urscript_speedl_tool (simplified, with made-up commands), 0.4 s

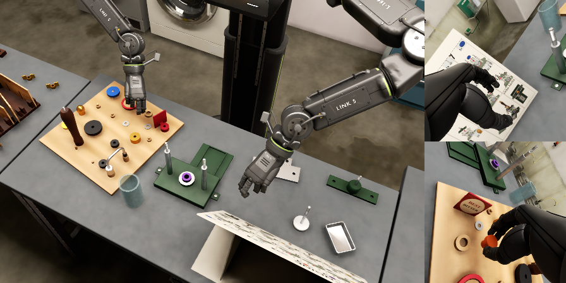R -218 919 806, -14 99 -4, 23 0 -97, 18, tips 13 24 104, 20 54 105, 5 55 105, -8 34 51, -18 33 46. L 119 812 464, 0 100 0, 73 0 68, 50, tips 13 -8 105, 20 -70 106, 5 -71 105, -9 -34 56, -18 -33 50. Base. Camera 985, 2 81 59, 100 -2 0

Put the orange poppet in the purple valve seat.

right: speedl(in_tool([0.095, 0.156, -0.113, 0.01, -0.01, 0.05]), a=5)
right: rq_move(246)
right: set_thumb([0.002, 0.005, -0.002])
right: set_index([-0.001, -0.001, -0.002])
right: set_middle([0.001, -0.002, -0.002])
right: set_ring([0.000, 0.000, -0.004])
right: set_little([-0.002, 0.003, -0.006])
left: speedl(in_tool([0.000, 0.000, 0.000, 0.00, 0.00, 0.00]), a=5)
left: rq_move(97)
left: set_thumb([0.000, 0.000, 0.000])
left: set_index([0.000, 0.000, 0.000])
left: set_middle([0.000, 0.000, 0.000])
left: set_ring([0.000, 0.000, 0.000])
left: set_little([0.000, 0.000, 0.000])
set_base([0.000, 0.000, 0.000])
